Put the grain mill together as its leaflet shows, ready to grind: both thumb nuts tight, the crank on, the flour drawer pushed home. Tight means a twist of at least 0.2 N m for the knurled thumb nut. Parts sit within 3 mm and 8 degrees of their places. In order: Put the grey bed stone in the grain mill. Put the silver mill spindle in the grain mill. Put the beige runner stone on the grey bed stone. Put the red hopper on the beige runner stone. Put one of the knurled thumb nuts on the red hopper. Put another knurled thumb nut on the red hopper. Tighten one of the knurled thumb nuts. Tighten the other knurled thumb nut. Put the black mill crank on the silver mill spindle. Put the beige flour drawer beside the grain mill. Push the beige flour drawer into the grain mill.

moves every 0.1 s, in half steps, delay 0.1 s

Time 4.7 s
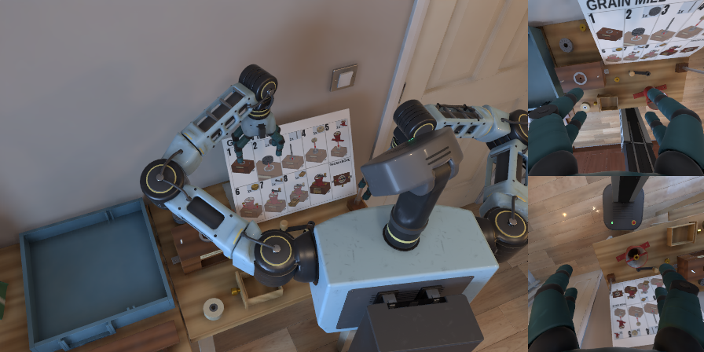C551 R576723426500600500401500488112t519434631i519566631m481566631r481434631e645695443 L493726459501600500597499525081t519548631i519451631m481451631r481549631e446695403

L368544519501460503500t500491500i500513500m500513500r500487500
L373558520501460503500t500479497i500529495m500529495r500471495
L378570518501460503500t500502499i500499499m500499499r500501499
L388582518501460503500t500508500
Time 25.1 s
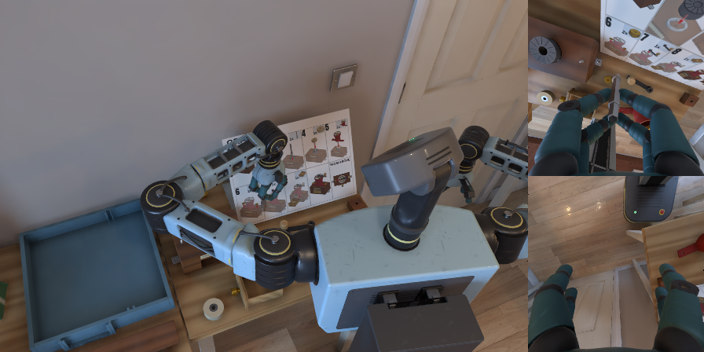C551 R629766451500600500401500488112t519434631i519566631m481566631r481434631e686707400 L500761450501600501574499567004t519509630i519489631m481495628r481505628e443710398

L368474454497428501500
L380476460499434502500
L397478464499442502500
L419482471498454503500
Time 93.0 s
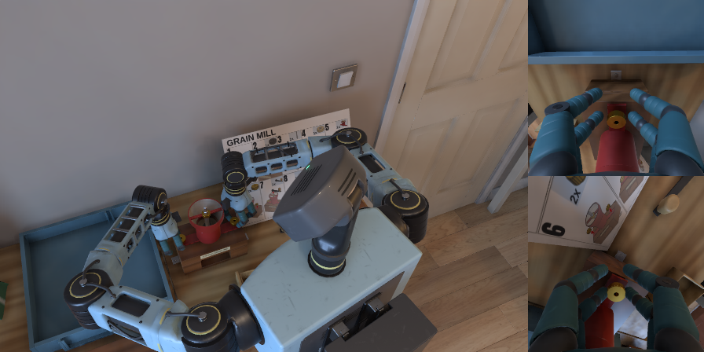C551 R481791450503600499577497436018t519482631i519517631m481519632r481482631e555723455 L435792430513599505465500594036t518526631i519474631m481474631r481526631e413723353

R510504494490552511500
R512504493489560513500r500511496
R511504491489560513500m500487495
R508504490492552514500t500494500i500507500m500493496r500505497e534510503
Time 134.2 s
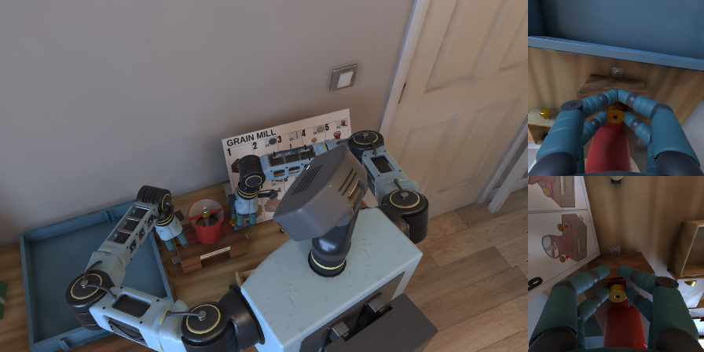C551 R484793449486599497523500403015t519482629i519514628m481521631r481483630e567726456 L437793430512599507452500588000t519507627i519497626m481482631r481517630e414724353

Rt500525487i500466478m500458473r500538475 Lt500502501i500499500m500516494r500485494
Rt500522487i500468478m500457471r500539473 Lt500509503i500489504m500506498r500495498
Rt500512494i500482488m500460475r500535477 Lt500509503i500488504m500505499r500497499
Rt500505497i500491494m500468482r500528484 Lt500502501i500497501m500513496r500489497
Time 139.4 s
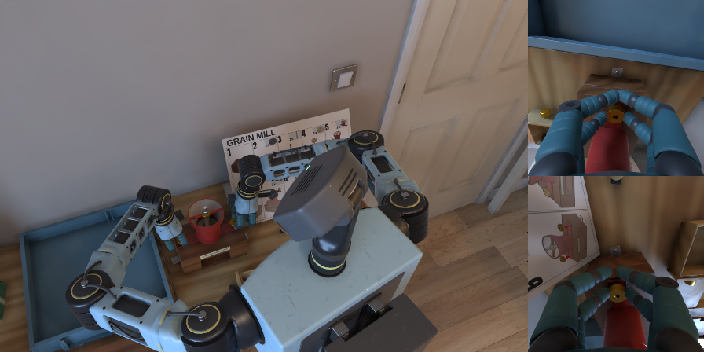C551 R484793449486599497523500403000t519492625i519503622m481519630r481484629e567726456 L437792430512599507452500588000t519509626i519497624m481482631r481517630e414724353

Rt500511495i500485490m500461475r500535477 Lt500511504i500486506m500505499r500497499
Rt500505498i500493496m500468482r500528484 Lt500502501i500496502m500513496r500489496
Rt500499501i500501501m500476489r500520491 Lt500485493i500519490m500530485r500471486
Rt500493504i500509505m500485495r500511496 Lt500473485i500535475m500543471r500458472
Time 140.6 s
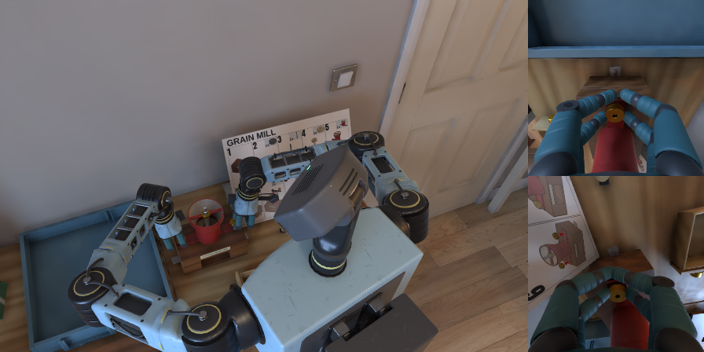C551 R484793448486599499510500401000t519492625i519501621m481519630r481485629e567726456 L437792431513599505465500594008t519515629i519491627m481481631r481517631e414724355

Rt500498502i500502502m500478491r500519492 Lt500482491i500523486m500533482r500469483
R502500499500504500500t500492503i500511505m500487495r500509496 L499500498500502500500t500472484i500536473m500544469r500458470
R501500497500516500500t500486505i500519507m500497499r500499500 L498500501500514500500t500479487i500529478
R501500495500530500500t500492503i500512505m500491497r500505498 L497498502500526500500t500487493i500518488m500538476r500465477
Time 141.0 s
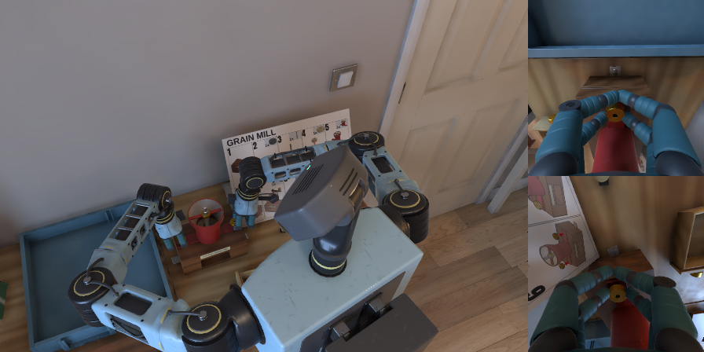C551 R484793448486599499509500400004t519487627i519507624m481520630r481484630e567726456 L438793431513599505466500594000t519508625i519498623m481483630r481515630e414724355

R499498494500528500500t500509496i500488494m500473488r500523489 L494498501501524502500t500493497i500509494m500530484r500473485
R498498497t500525487i500468479m500459475r500537476 Lt500500501i500501500m500521491r500482492
Rt500524487i500467478m500457472r500538474 Lt500506503i500493504m500512496r500491497
Rt500513492i500480486m500458472 Lt500511504i500485506m500503499r500499500
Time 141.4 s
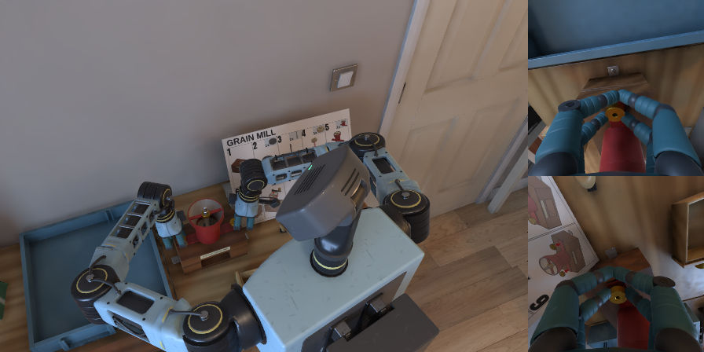C551 R485793447486599501496500400000t519492625i519502621m481519630r481486629e567727456 L438793432513599503478500598000t519509627i519497623m481483630r481514630e415724356

Rt500508496i500488493m500464479r500531481 Li500487505r500499500
Rt500502499i500496498m500471485r500523487 Lt500495498i500505497m500519492r500484493
R495498499500504500500t500496502i500504503m500480492r500515494 L496500500500504500500t500479490i500527484m500535480r500468481
R493498497500518500500t500491504i500513506m500489497r500505498 L495500503500518500500t500473485i500536474m500543470r500460471
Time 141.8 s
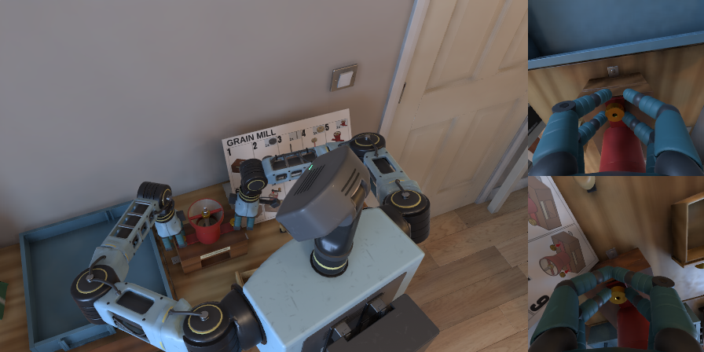C551 R485793447486599500495500400000t519491625i519502622m481519630r481486629e567727456 L438792432513599503478500598007t519514628i519490626m481482631r481515630e415724356

R494498494500528500500t500486505i500520507m500498499r500497501e493498500 L493498504500528500500t500481488i500526480
R494500494500524500500t500496502i500507503m500488496r500507497 L492498502500522500500t500489494i500516489m500536478r500468480
R495500499t500513494i500484491m500470485r500525487 Lt500495498i500508496m500528486r500477488
Rt500527485i500465476m500457472r500538474 Lt500501501i500499501m500519492r500485493
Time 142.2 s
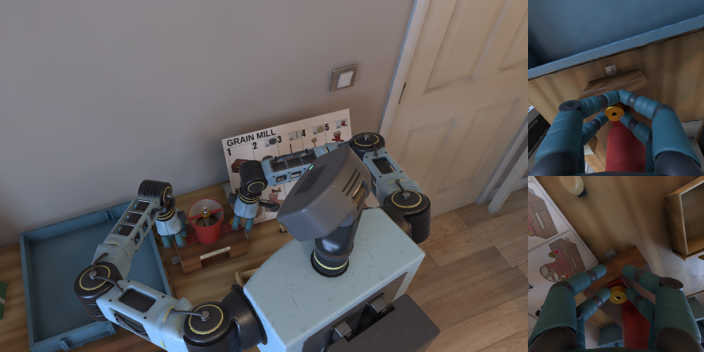C551 R485793447486599502483499402018t519481629i519515628m481520630r481485629e567727456 L438793432513599501491500600000t519508626i519498623m481483630r481513629e416724358

Rt500522488i500469479 Lt500507503i500491504m500510497r500494498
Rt500513493i500481487 Lt500511504i500485506m500503499r500501500
R491498501t500507497i500490494m500465480r500528483 Lt500508502i500489504m500506498r500498499
R491498501503506501500t500501500i500498499m500473487r500521489 L493500500502506499500t500491496i500511494m500524489r500480490
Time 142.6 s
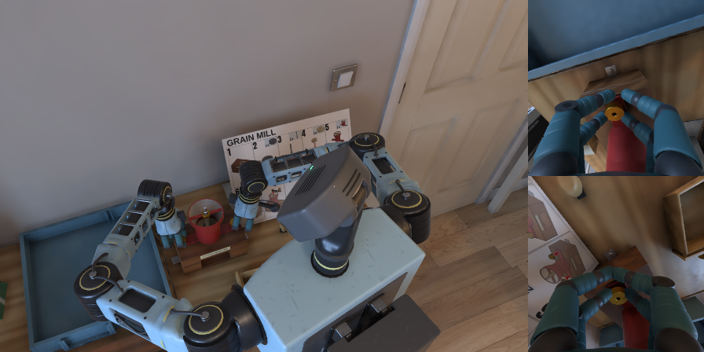C551 R485793446486599502482499402000t519492625i519502621m481519630r481487629e567727456 L438792432513599501491500600011t519516630i519489627m481482631r481515630e416724358

R492498498503520501500t500495503i500506503m500482493r500512495 L492500502500520500500t500476487i500531479m500539475r500465477
R491498496501530502500t500489504i500514506m500491497r500503499 L493500504500528500500t500474485i500534475m500543470r500461472
R491498496500524500500t500486505i500519508m500498500r500496501 L491498505500522500500t500484490i500523483r500462473
Rt500497501i500504502m500486495r500508497 Lt500490495i500514491m500535479r500470481
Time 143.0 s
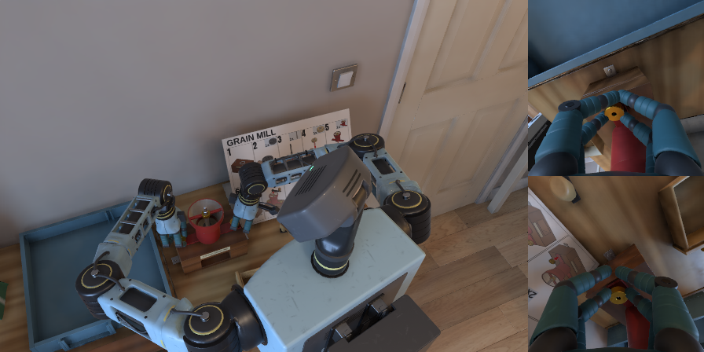C551 R485793446486599504471500404009t519485628i519510625m481520630r481486629e567727455 L438792433514599499503500600000t519508625i519498622m481484630r481513629e417724359

Rt500515493i500481489m500469484r500525486 Lt500496498i500506497m500527486r500478488
Rt500527485i500464475m500456471r500538474 Lt500502501i500498501m500518492r500486494
Rt500522488i500470480 Lt500508504i500489505m500509497r500496499
Rt500512493i500483489m500460474r500534476 Lt500511505i500485507m500504499r500501501
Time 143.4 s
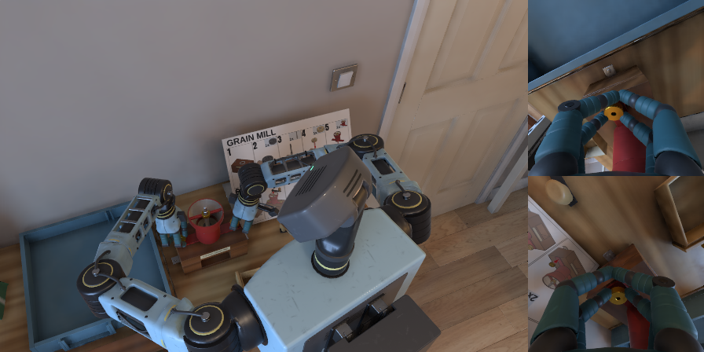C551 R485793446487599504469500405000t519492625i519501621m481519630r481487629e566728455 L438792433514599499505500600000t519510626i519497623m481482631r481513629e417724360

R490498503501502502500t500506498i500492496m500467482r500527484 Lt500503502i500495503m500512496r500493497
Rt500500501i500499500m500475488r500519490 Lt500487494i500517491m500530485r500476487
Rt500494503i500508504m500483494r500511496 Lt500474485i500534475m500543471r500462473
Rt500488504i500516506m500493498r500501499 Lt500477486i500531476m500544469r500462472
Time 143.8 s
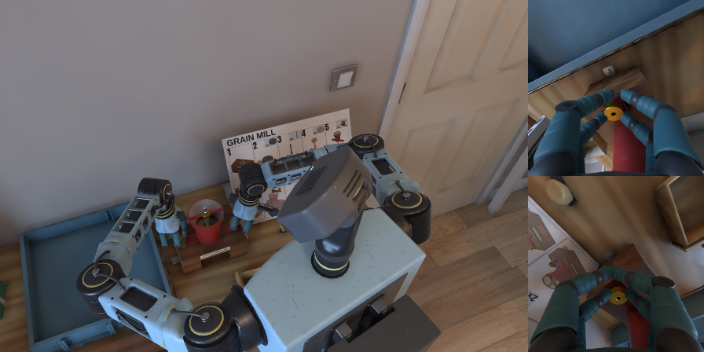C551 R485793446487599504469500405000t519490626i519502622m481519630r481487629e566728455 L438792433514599499506500600000t519509627i519496624m481482631r481513629e417724360

Rt500488504i500517507m500496499r500498501 Lt500486492i500519486m500539474r500466477
Rt500504498i500495498m500477490r500517492 Lt500492496i500511494m500532482r500474485
Rt500521489i500473483m500461478r500532480 Lt500499500i500502499m500523489r500482491
Rt500526486i500466477m500456472r500536475 Lt500505502i500494503m500514494r500491496
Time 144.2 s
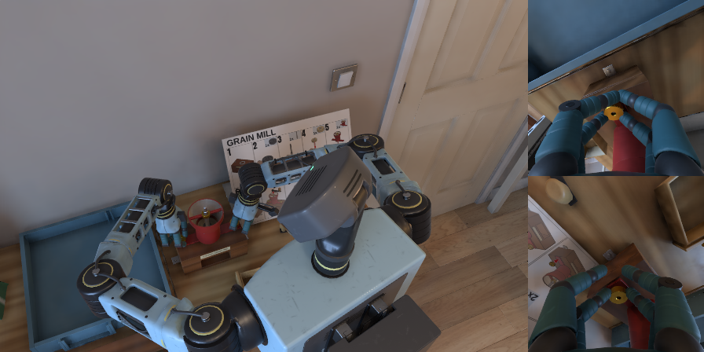C551 R485793446487599504469500405010t519485628i519511626m481520630r481487629e566728455 L438792433514599499506500600000t519508626i519498623m481483631r481512629e417724360

Rt500516491i500477484r500535475 Lt500511504i500485506m500504498r500501500
Rt500510496i500486492m500462477r500531480 Lm500504499r500501500
Rt500504499i500494498m500469485r500524487 Lt500499500i500501500m500516494r500489496
Rt500498502i500502502m500478491r500516493 Lt500482491i500523486m500533482r500472484
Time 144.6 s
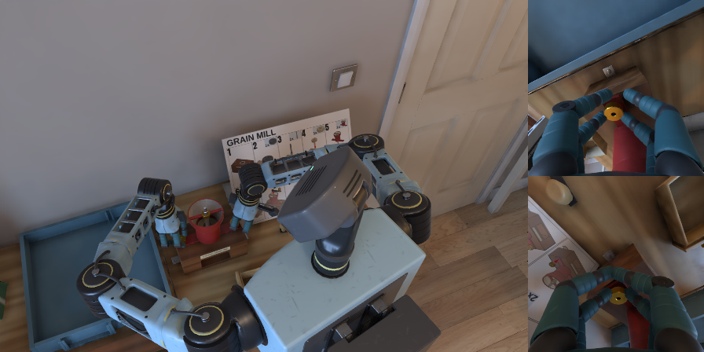C551 R485793446487599504469500405000t519492625i519502622m481519630r481487629e566728455 L438792433514599499506500600016t519518630i519486628m481480631r481515630e417724360

Rt500492503i500511504m500487495r500507497 Lt500472484i500537473m500545469r500461472
Rt500486505i500519507m500497500r500497501 Lt500479487i500529478m500544469
Rt500490503i500515505m500495498r500499500 Lt500486492i500519487m500539474r500466477
Rt500507497i500491496m500476490r500517492 Lt500492496i500510494m500532482r500474485
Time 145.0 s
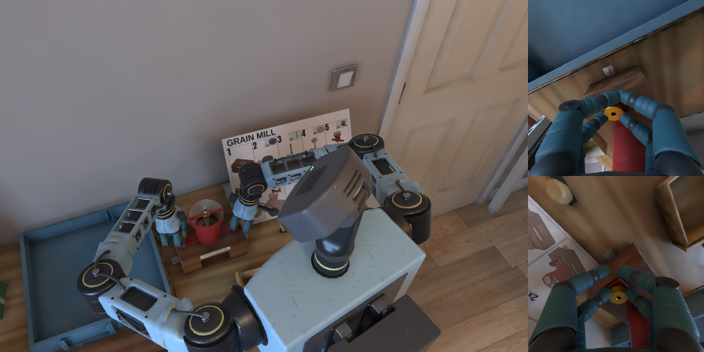C551 R485793446487599504469500405016t519481630i519514627m481521631r481485629e566728455 L438792433514599499506500600000t519508626i519499622m481483631r481512629e417724360

Rt500524488i500469481m500461477r500533479 Lt500498500i500502499m500524489r500482491
Rt500526485i500465476m500456471r500537474 Lt500505502i500494503m500515494r500491496
Rt500516491i500478484m500457472 L491500501t500511504i500485506m500505498r500501500
Rt500510495i500486491m500462477r500531480 Lt500510504i500486506m500504499
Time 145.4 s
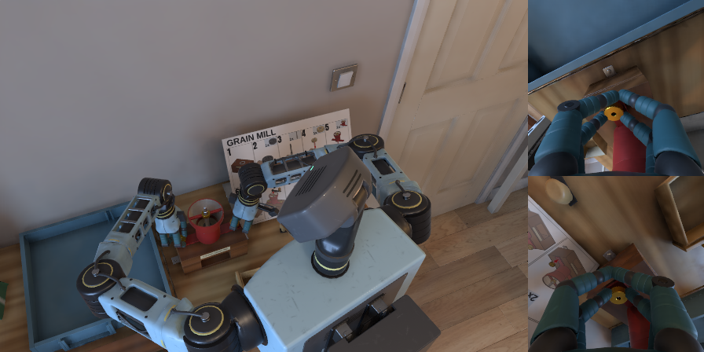C551 R485793446487599504469500405000t519492624i519501621m481519630r481487628e566728455 L438792433514599499506500600000t519511627i519496624m481482631r481514629e417724360

Rt500504499i500494497m500469484r500524487 Lt500499500i500501500m500516494r500489496
Rt500498502i500502502m500477491r500516493 Lt500482492i500523487m500533483r500472485
Rt500492504i500510505m500487496r500507498 Lt500472484i500537473m500545469r500461472
Rt500486505i500519507m500497499r500497501 Lt500479487i500529478
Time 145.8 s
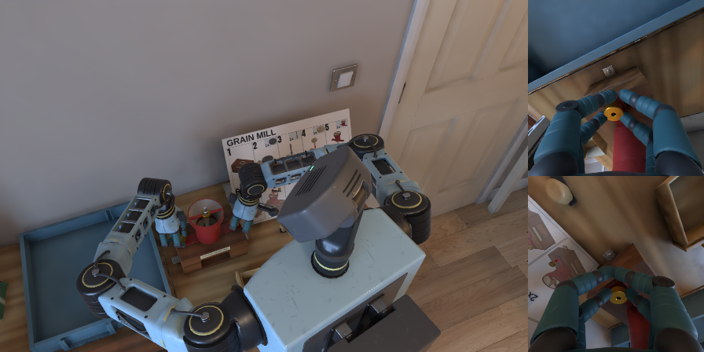C551 R485793446487599504469500405000t519490626i519503623m481520630r481487629e566728455 L438792433514599499506500600000t519508626i519497623m481482631r481513629e417724360

Rt500492503i500512505m500491498r500502499 Lt500487493i500518488m500538476r500468479
Rt500501499i500501500m500485495r500508496 Lt500491495i500513492m500535480r500471483
Rt500501499i500500501m500490497r500503498 Lt500500499i500501499m500524489r500482491
Rt500495501i500507502m500500499r500494501 Lt500514504i500483506m500504497r500501499
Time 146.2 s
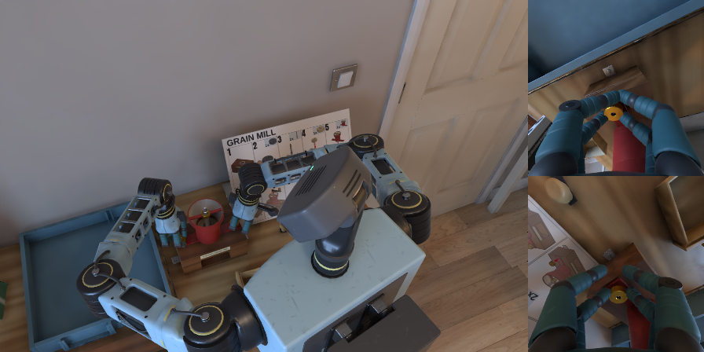C551 R485793446487599504469500405015t519483629i519514628m481521631r481486629e566728455 L438792433514599499505500600000t519508626i519498623m481482631r481513629e417724360

Rt500490502i500513503m500505500r500489502 Lt500522506i500471508m500493500r500513502
Rt500492502r500488503 Lt500519505i500474507m500492500r500514502
Rm500503501r500492502 Lt500510502i500484504m500493501r500514502
Ri500503501r500497500 Lt500502500i500495501m500495500r500506501
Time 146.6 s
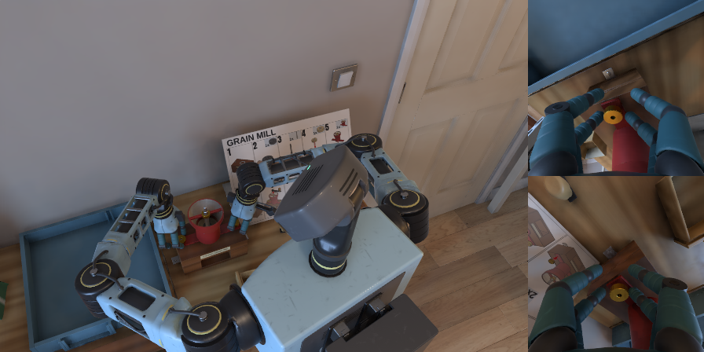C551 R483793447487599504468500405034t519474631i519525630m481526631r481476631e566727455 L436793433514599499505500600038t519528632i519474630m481475631r481523631e417724359

Lt500499500m500498500r500501500
Rt500501500i500500501m500499500 Lm500501500
Lt500498500i500501500
hold
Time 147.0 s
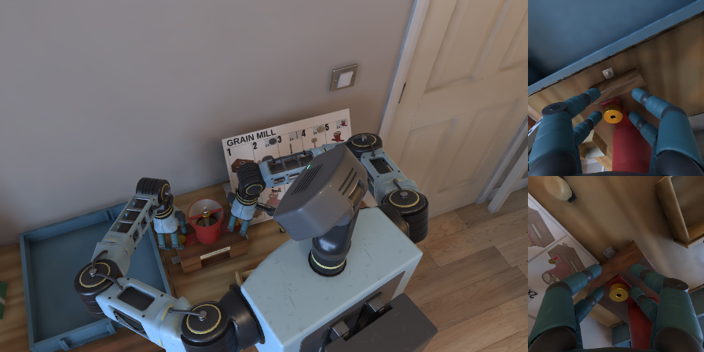C551 R484792446486599505468500405037t519474631i519527631m481527631r481474631e566727455 L437792433514599499506500600040t519528632i519472631m481473631r481527631e416724359

hold
Li500501500
hold
Lt500499500
hold
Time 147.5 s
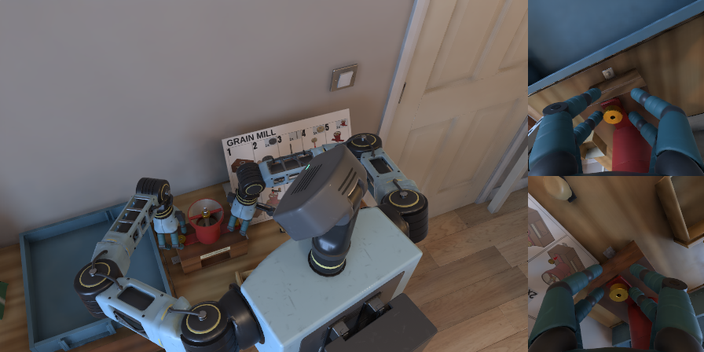C551 R484793446487599505468500405036t519474631i519526631m481526631r481474631e566727455 L437792433514599499506500600038t519527632i519473631m481474631r481527631e417724359

R503500498
hold
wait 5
R500498500500484500500t500503499i500496499m500496499r500503500 L501500495500484500500t500497499i500503500m500504499r500496499
R499498503500464500500t500506499i500490498m500490498r500508499 L500500488500466500500t500493498i500508498m500509498r500491498
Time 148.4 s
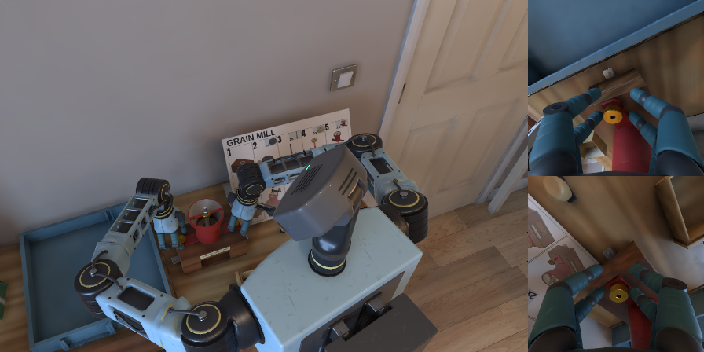C551 R484793446487599504469500405036t519474631i519526631m481526631r481474631e566727455 L437792433514599499505500600037t519526632i519473631m481474631r481526631e417724359

R500498507500442500500t500501500i500499500m500499500r500501500 L500500484500444500500t500497499i500503499m500503499r500497499
R500498507500430500500 L499498482500432500500t500501500i500500501m500499500r500501500
R501498509500434500500 L500498484500434500500t500503501i500498501m500497501
R500498507500444500500t500506500i500496500m500495500r500505500 L501500486500444500500t500495501i500504501m500504501r500496501
